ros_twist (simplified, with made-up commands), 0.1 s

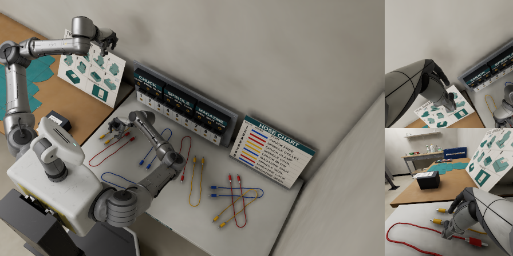R 502 180 42, -62 18 -77, 28 96 0, 11, tips 17 32 122, 18 70 124, 7 47 80, -11 43 71. L 630 239 526, 0 0 -100, -100 0 0, 11, tips 16 -31 122, 18 -70 124, 7 -47 80, -10 -44 72. Base. Camera -208 -598 1715, 50 22 -84, 52 -85 8

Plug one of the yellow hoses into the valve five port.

right_twist: {linear: {x: -0.044, y: 0.010, z: -0.031}, angular: {x: 0.00, y: 0.00, z: 0.00}}
right_gripper: {position: 0.011}
right_thumb: {thumb_x: 0.000, thumb_y: 0.000, thumb_z: 0.000}
right_index: {index_x: 0.000, index_y: 0.000, index_z: 0.000}
right_middle: {middle_x: 0.000, middle_y: 0.000, middle_z: 0.000}
right_ring: {ring_x: 0.000, ring_y: 0.000, ring_z: 0.000}
left_twist: {linear: {x: 0.000, y: 0.000, z: 0.000}, angular: {x: 0.00, y: 0.00, z: 0.00}}
left_gripper: {position: 0.011}
left_thumb: {thumb_x: 0.000, thumb_y: 0.000, thumb_z: 0.000}
left_index: {index_x: 0.000, index_y: 0.000, index_z: 0.000}
left_middle: {middle_x: 0.000, middle_y: 0.000, middle_z: 0.000}
left_ring: {ring_x: 0.000, ring_y: 0.000, ring_z: 0.000}
cmd_vel: {linear: {x: 0.000, y: 0.000}, angular: {z: 0.00}}
